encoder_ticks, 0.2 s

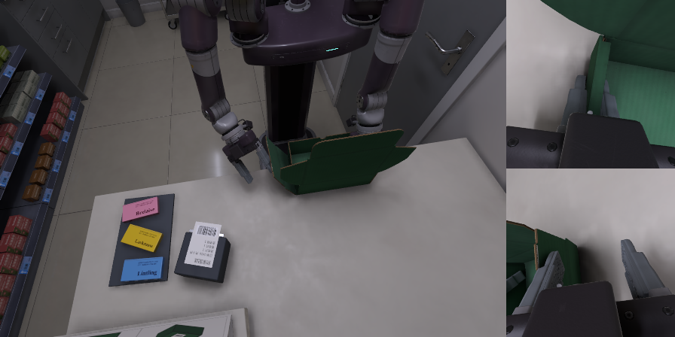R joints 24 41 25 108 -60 -47 49, 498 -229 960, 64 41 -65, 2 -85 -52, 70. L joints -13 39 41 93 18 -24 -5, 500 111 886, 52 0 -85, 0 -100 0, 13. Torso joints 798. Base. Camera 852 -238 1605, -50 -1 -87, 13 99 -9
2319,2518,2338,3279,1363,1513,2603,70,1896,2489,2510,3104,2248,1776,1993,13,798,0,0,2048

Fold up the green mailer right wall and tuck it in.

2300,2502,2342,3289,1389,1522,2593,70,1893,2505,2527,3093,2238,1731,2007,4,797,0,0,2048
